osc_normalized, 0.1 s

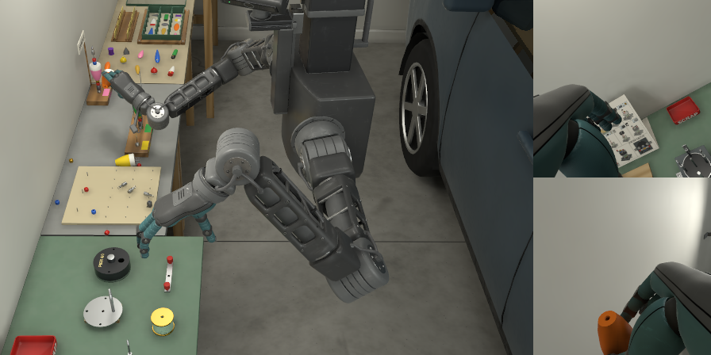R 578 -524 245, 51 -84 -18, 42 6 91, 22, tips 15 21 124, 15 71 125, 6 44 65, -10 42 57. L 382 529 552, 0 0 -100, -100 0 0, 96, tips 15 12 123, 21 -106 124, 4 -106 125, -13 -107 122. Base. Camera 375 1339 1389, -14 -75 -65, -99 15 4

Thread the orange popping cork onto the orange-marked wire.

[-0.051, -0.029, 0.032, -0.108, 0.040, 0.001, 0.86, 0.000, 0.000, 0.000, 0.000, 0.000, 0.000, 0.000, 0.000, 0.000, 0.000, 0.000, 0.000, 0.000, 0.000, 0.000, 0.000, 0.000, 0.000, -1.00, 0.000, 0.000, 0.000, 0.000, 0.000, 0.000, 0.000, 0.000, 0.000, 0.000, 0.000, 0.000, 0.000, 0.000, 0.000]
